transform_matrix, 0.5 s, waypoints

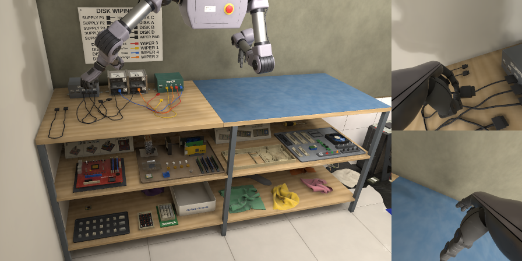R 320 -321 187, 0 0 -100, 94 -34 0, 96, tips 15 -12 123, 26 105 124, 5 106 125, -16 106 122, -40 102 103. L 232 608 107, 17 4 -98, 31 -95 1, 0, tips 16 -38 108, 21 -50 110, 5 -45 63, -12 -43 56, -28 -40 51. Base. Camera -1469 485 736, 85 -25 -47, -26 -96 3
right matrix: 0.339 0.941 0.003 0.320 0.941 -0.339 0.002 -0.321 0.003 0.003 -1.000 0.187; gripper: 0.096; thumb: 0.015 -0.012 0.123; index: 0.026 0.105 0.124; middle: 0.005 0.106 0.125; ring: -0.016 0.106 0.122; little: -0.040 0.102 0.103
left matrix: 0.933 0.314 0.174 0.232 0.312 -0.949 0.044 0.608 0.179 0.013 -0.984 0.107; gripper: 0.000; thumb: 0.016 -0.038 0.108; index: 0.021 -0.050 0.110; middle: 0.005 -0.045 0.063; ring: -0.012 -0.043 0.056; little: -0.028 -0.040 0.051
base: 0.000 0.000 0.000

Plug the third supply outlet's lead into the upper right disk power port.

right matrix: 0.339 0.941 0.004 0.321 0.941 -0.339 0.001 -0.321 0.002 0.003 -1.000 0.188
left matrix: 0.960 0.217 0.175 0.239 0.217 -0.976 0.019 0.497 0.175 0.020 -0.984 0.129; thumb: 0.017 -0.047 0.104; index: 0.020 -0.042 0.105; ring: -0.012 -0.042 0.056; little: -0.027 -0.040 0.051
base: 0.000 0.000 -0.001
